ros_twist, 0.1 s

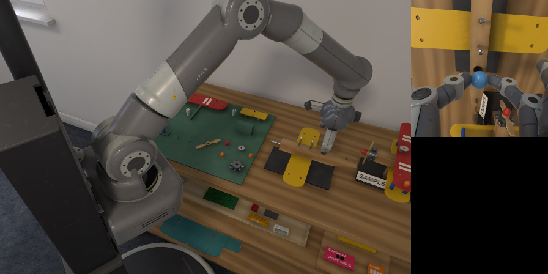R 699 -107 916, 3 2 -100, 86 51 4, 22, tips 0 -24 175, 30 95 176, 0 22 177, -30 106 172. Base. Camera -50 -518 1636, 40 63 -67, 84 -55 -2

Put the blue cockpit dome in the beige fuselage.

twist: {linear: {x: 0.000, y: 0.000, z: 0.000}, angular: {x: 0.00, y: 0.00, z: 0.00}}
gripper: {position: 0.008}
thumb: {thumb_x: 0.000, thumb_y: 0.000, thumb_z: 0.000}
index: {index_x: 0.000, index_y: 0.000, index_z: 0.000}
middle: {middle_x: 0.000, middle_y: 0.000, middle_z: 0.000}
ring: {ring_x: 0.000, ring_y: 0.000, ring_z: 0.000}
cmd_vel: {linear: {x: 0.000, y: 0.000}, angular: {z: 0.00}}
